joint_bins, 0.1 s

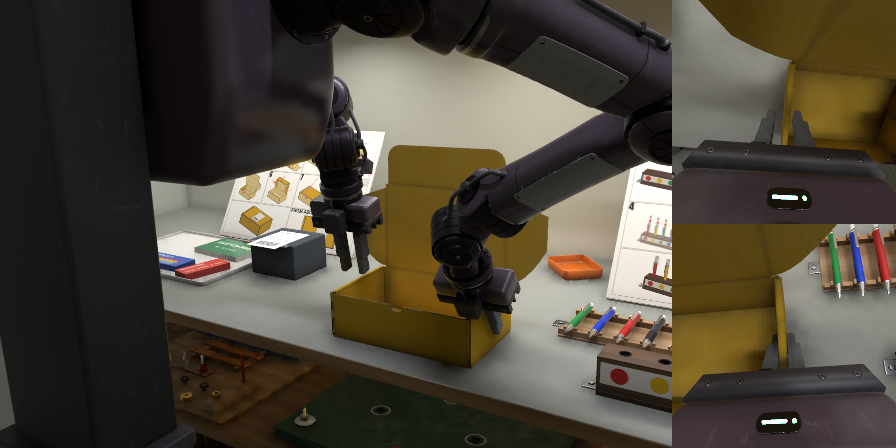R joints 55 46 -100 103 -21 -53 113, 489 -145 840, 57 0 -82, 1 -100 0, 9. L joints 66 31 -86 95 -76 -32 149, 480 97 903, 21 0 -98, 1 -100 0, 24. Torso joints 829. Base. Camera -454 -544 1264, 79 57 -25, 58 -82 -5

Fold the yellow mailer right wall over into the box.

128 128 129 129 127 128 128 17 128 128 128 128 128 128 128 56 128 128 128 128
